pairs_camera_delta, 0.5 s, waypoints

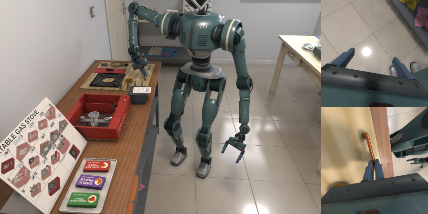R -115 -239 1846, 38 80 46, 92 -27 -29, 6. L 465 330 1630, -41 90 16, -61 -40 69, 110. Base. Camera 1618, -1 -85 -53

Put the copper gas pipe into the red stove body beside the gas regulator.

R: position x=-9 y=-17 z=-41 rotation rx=+0.0 ry=+0.0 rz=+0.1 grip=-6 | L: position x=+0 y=+0 z=+0
